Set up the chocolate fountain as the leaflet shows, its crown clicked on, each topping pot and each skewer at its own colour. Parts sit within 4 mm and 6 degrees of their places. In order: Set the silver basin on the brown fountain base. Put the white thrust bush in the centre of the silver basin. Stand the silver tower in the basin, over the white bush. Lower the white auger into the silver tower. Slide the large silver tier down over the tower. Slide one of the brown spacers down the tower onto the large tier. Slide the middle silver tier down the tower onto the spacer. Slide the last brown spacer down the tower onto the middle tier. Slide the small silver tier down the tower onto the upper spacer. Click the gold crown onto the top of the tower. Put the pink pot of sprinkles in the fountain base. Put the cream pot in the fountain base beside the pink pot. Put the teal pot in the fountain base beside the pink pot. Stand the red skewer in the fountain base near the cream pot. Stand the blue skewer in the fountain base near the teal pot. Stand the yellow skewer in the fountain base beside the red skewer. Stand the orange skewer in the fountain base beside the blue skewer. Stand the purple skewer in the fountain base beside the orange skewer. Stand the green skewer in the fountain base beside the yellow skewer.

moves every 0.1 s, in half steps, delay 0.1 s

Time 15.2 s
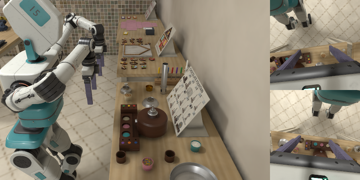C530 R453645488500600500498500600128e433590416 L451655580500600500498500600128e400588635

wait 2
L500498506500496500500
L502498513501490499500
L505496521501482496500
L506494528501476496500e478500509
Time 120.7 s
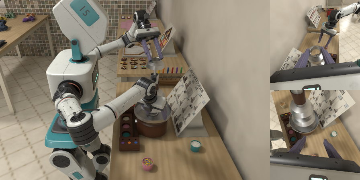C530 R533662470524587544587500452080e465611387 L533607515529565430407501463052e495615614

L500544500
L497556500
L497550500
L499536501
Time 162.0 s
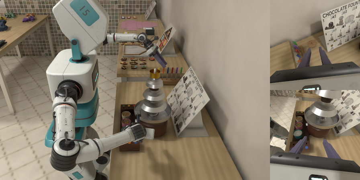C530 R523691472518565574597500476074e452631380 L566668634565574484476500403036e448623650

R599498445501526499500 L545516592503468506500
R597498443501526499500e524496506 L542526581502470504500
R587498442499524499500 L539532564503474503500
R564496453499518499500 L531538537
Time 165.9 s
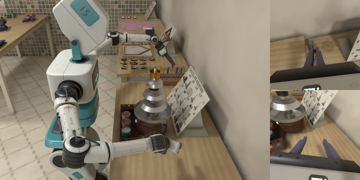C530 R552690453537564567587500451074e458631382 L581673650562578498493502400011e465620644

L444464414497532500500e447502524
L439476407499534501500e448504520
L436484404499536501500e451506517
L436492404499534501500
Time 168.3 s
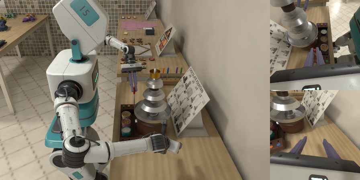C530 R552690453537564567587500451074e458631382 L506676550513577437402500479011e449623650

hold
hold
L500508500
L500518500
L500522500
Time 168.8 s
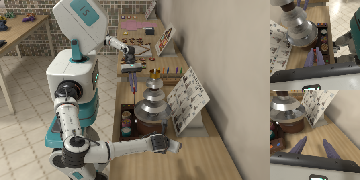C530 R552690453537564567587500451074e458631382 L506678550513577437402500479011e449623650

L499522501
L501526499500500503500
L504528496
L504530496503500503500
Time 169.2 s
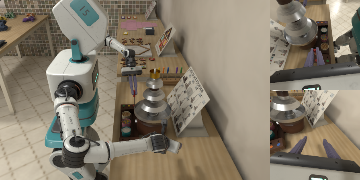C530 R552690453537564567587500451074e458631382 L506683550512577437402499480011e451624650

L503528497
L501520499
L501510499
L501506499
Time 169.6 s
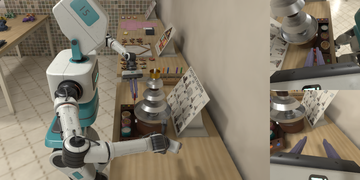C530 R552690453537564567587500451074e458631382 L506688549511578438402498479011e453625649

L501502499
hold
hold
L501502499500500500520
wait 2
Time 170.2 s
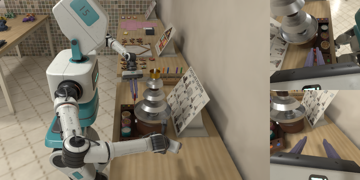C530 R552690453537564567587500451074e458631382 L507688549511578439402498480011e453625649

hold
hold
hold
L499490504
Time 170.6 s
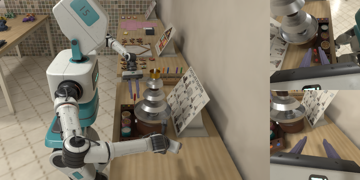C530 R552690453537564567587500451074e458631382 L507688549511578439402498480031e453625649

L496474510
L495456520
L495438528500498500500
L508440546501490501506
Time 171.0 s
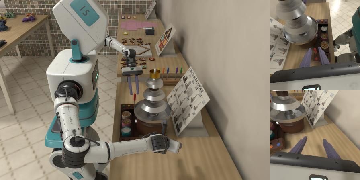C530 R552690453537564567587500451074e458631382 L506679553512578439402498479031e447624651

L532456571503476500500
L548470589503466500500
L552478596504464501500
L552482596506464503500
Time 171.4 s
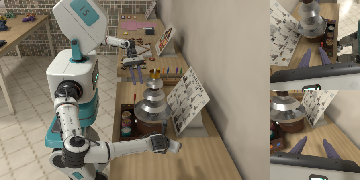C530 R552690453537564567587500451074e458631382 L515671572525579445410499457037e437626652

L552482596504464501500
L552482599504464501500
L552482599506464503500
L551484600506462503500
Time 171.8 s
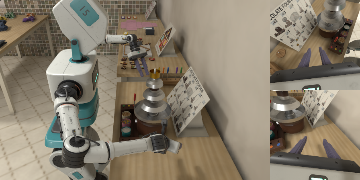C530 R552690453537564567587500451074e458631382 L527667594538582456425499434037e434627653

L550484599503462503500
L550486599503464503500
L552492599506464503500
L557498597506462503500
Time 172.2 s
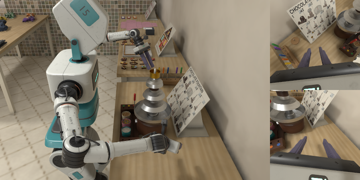C530 R552690453537564567587500451074e458631382 L538664616546584470447499415037e436626653

L561504593504462501500e531486493
L563510590503464503500e541480492
L568514589503464503500
L570518586504462501500
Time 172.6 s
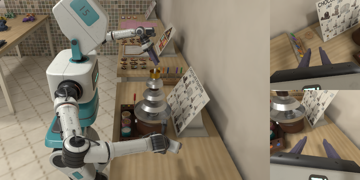C530 R552690453537564567587500451074e458631382 L553666636550585485472499404037e445622651

L570522583504462504500
L569530576503466503500
L563540562503470503500
L547544544504478501500
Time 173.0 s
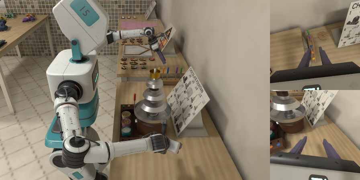C530 R552690453537564567587500451074e458631382 L567672653549587499498500400037e460620646

L529542519504488498500
L513532504501496499500
hold
L503502500
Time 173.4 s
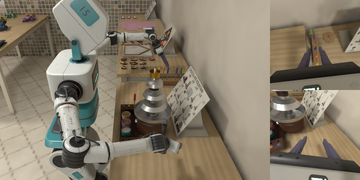C530 R552690453537564567587500451074e458631382 L571679655549587502504501400037e464621645

L501500499
hold
hold
hold
L503508500
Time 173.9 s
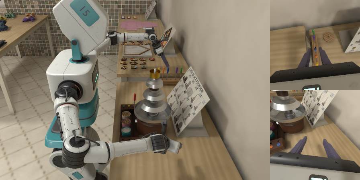C530 R552690453537564567587500451074e458631382 L571679655549587502503501400037e464621645

L506518500501500501500
L510530498502500504500
L513536498502500504500
L511534500
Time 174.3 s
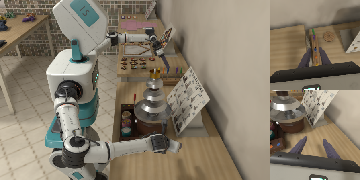C530 R552690453537564567587500451074e458631382 L573684655547588503503502400037e467623643

L510528501
L507524501
L506520500
L503512500
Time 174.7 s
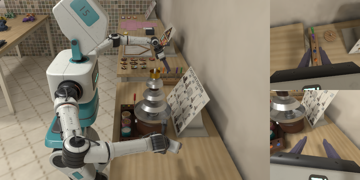C530 R552690453537564567587500451074e458631382 L575690655547588503503502400037e469625642

hold
hold
L500500500500500500463
L500500500
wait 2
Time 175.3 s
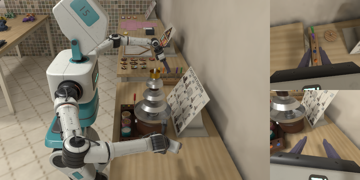C530 R552690453537564567587500451074e458631382 L575691655547588503504502400037e469625642

hold
hold
hold
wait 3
L500484500e500490500
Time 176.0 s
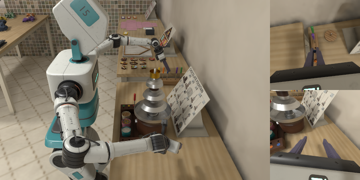C530 R552690453537564567587500451074e458631382 L575691655547588504504502400011e469625642

L501468499e501482499
L501452499
L500444494
L492434476500504500500
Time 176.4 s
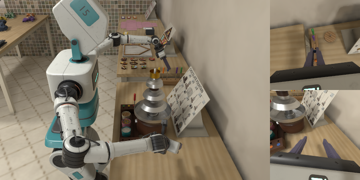C530 R552690453537564567587500451074e458631382 L575683655547588504504502400011e469621641

L482432455500506500500
L473432439500508500500
L467434427499510501500
L464438422499510501500
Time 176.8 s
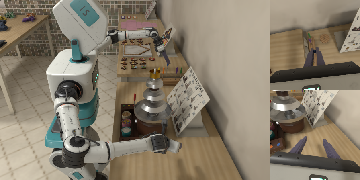C530 R552690453537564567587500451074e458631382 L571668644548588502498503400011e463617644

L462442420499512501500
L461444419499512501500
L459448415499512501500e487482502
L458450413497512500500e484480502
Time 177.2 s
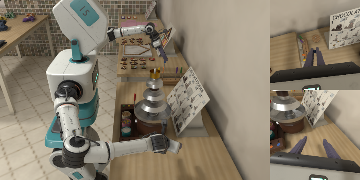C530 R552690453537564567587500451074e458631382 L562654626548588498490503401011e459613645

L458454413497512500500
L455458414499514501500
L455460411499514501500
L454464409499514501500
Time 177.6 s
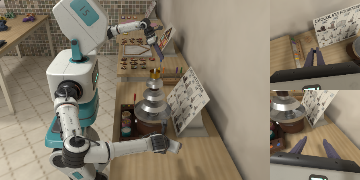C530 R552690453537564567587500451074e458631382 L552644607548588492480502402011e457610645

L452466408499516501500
L452470408499516501500
L451474407499516501500e508472488
L451478407499516501500
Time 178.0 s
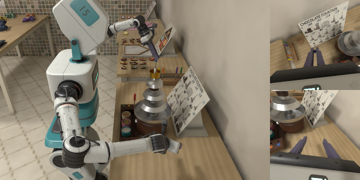C530 R552690453537564567587500451074e458631382 L541637587546588487469502405011e459605643

L451482407499516501500
L452486405499518499500
L452488405499518499500
L451492404499518501500e522466471
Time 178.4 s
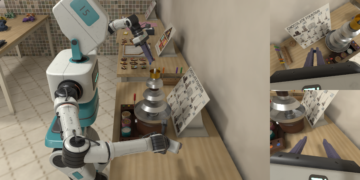C530 R552690453537564567587500451074e458631382 L530633566545587481458502409011e464599638

L453496404499518501500e524462465
L455502402497518500500
L455508402497518500500
L459514401499520501500
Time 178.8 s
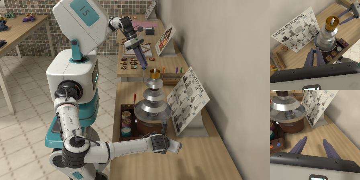C530 R552690453537564567587500451074e458631382 L519633544542587475446502416011e470591630

L462520401499520501500
L466526402497520500500e537476444
L469534405499522499500e536478441
L473542406499522499500
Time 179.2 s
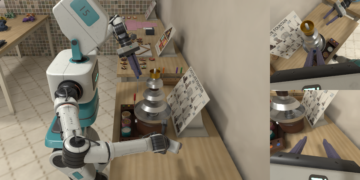C530 R552690453537564567587500451074e458631382 L510638522537587469434501425011e479585616

L479548406497522500500
L486554410497522500500
L490560414497522500500
L493566417497522500500
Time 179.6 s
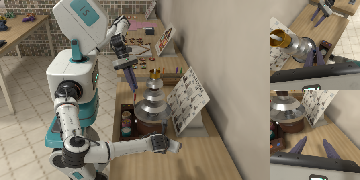C530 R552690453537564567587500451074e458631382 L505650502531587463422501437011e490586600

L499568419497524497500e539526435
L506572423497524497500e536534438
L512574429497522500500e537546444
L518568443497520500500
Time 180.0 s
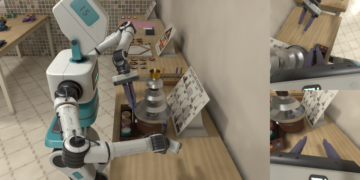C530 R552690453537564567587500451074e458631382 L505665484524587457412500452011e498594585

L521558457499518499500
L518536475499512499500
L512516490
hold
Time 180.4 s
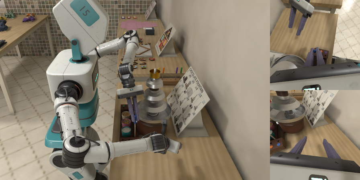C530 R552690453537564567587500451074e458631382 L508676475519587454407500463011e502601580

hold
hold
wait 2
L499508501
L499516501
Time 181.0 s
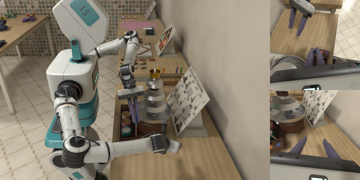C530 R552690453537564567587500451074e458631382 L509676475519586453407500462011e502602580

L499520501
L500522500
L501526499501500501500
L504530498503500503500
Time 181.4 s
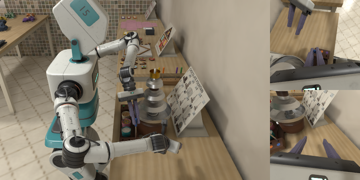C530 R552690453537564567587500451074e458631382 L508681475519587454407500462011e503604579

L506530497503500503500
L504528496
L501520499
L501510499
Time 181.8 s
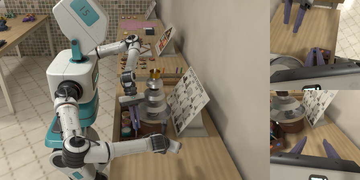C530 R552690453537564567587500451074e458631382 L509687475517588455407499462011e504607577

L503504500
L503502500500500500500
hold
hold
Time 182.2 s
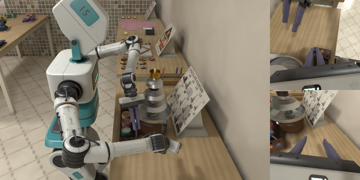C530 R552690453537564567587500451074e458631382 L509688475517588455407498462011e504608577

L501500499501500499519
hold
L500500500499500499500
hold
